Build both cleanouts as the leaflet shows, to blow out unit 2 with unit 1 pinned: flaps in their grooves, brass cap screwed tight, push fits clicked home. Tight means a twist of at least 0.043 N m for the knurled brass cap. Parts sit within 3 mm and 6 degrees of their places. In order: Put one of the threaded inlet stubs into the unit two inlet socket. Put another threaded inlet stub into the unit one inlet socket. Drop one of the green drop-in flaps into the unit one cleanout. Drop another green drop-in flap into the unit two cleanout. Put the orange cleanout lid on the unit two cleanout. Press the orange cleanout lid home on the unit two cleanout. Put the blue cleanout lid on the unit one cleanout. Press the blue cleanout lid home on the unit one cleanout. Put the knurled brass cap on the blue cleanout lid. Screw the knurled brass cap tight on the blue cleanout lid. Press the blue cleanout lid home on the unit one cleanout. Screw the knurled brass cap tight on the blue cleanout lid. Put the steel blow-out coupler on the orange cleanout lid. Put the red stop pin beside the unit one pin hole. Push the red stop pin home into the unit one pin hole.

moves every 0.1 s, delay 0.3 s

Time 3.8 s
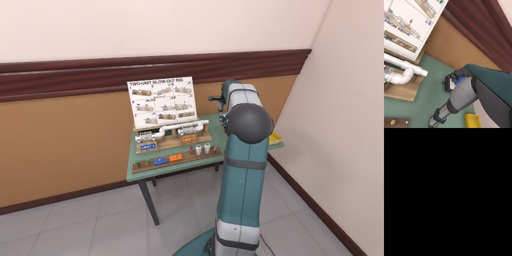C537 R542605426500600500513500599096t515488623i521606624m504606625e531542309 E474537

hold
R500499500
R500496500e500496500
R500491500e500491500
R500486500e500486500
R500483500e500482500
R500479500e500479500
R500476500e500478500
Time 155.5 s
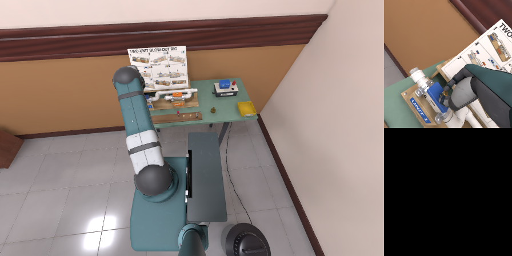C558 R406686440500600500466500594008t514530624i517560625m507545566e443580349 E410558

Rt499508500i500493499m500500502
Rt506510499i495490497
Rt509511498i494488496
Rt510506499i496493498
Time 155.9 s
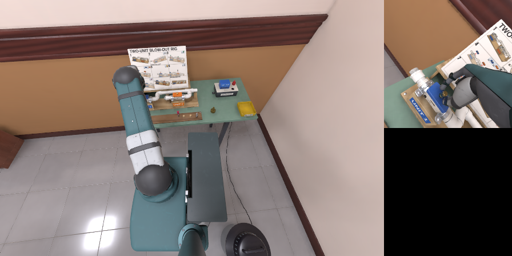C558 R406686440500600500466500594001t504534624i528555625m507545568e443580349 E410558

hold
Rm500500501
Rt509507498i497493497
hold
Rt510508497i497493496
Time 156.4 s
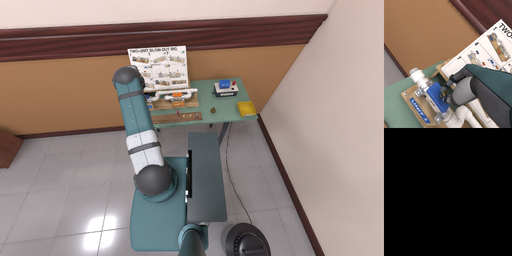C558 R406686440500600500466500594000t507537624i523552625m506545569e443580349 E410558

hold
Rt511509497i498492496
Ri498492497
Rt504498500i499503500
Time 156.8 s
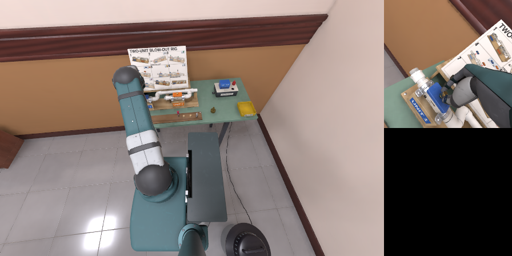C558 R406686440500600500466500594000t507536624i522553625m506545570e443580348 E410558

Rt500496500i501506500
Rt497495500i501506500
Rt496498500i503503500
Rt494501500i505500500
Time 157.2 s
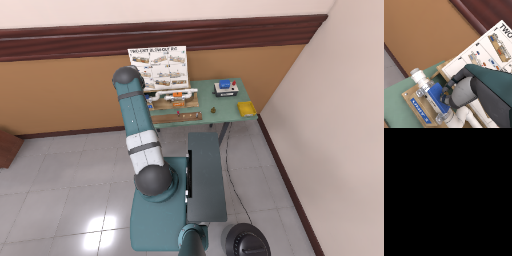C558 R405686440500600500466500594001t513533624i519554625m506545570e443580349 E410558

Rt493504500i507497500
Rt493505500i506496500
Rt499506500i502494500
Rt505509499i497491498
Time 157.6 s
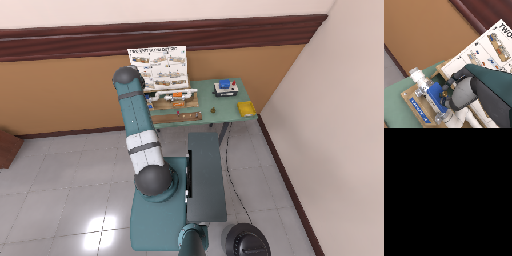C558 R406686440500600500466500594007t509530624i522559625m506545570e443580349 E410558

Rt509511499i494488497
Rt510507499
Ri496494498
hold
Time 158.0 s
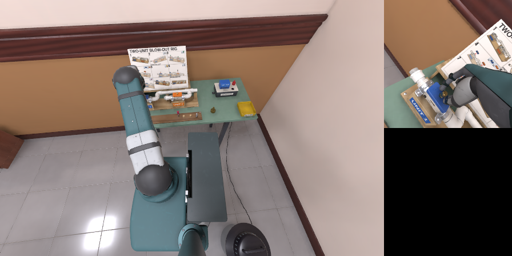C558 R406686440500600500466500594000t505537624i527553625m506545570e443580349 E410558

hold
Rt509507498
Ri498493497
Rt509508498
hold
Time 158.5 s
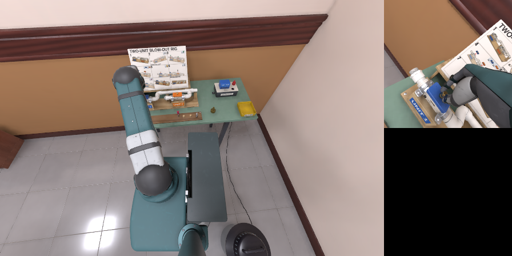C558 R406686440500600500466500594000t508536624i523552625m506545570e443580349 E410558

Ri498493497
Rt501499500i499502500
Rt500497500i501504500
Rt499496500i502505500
Rt499497500i503503500
Rt497499500i503501500
Rt496502500i503499500
Rt496503500i503498500
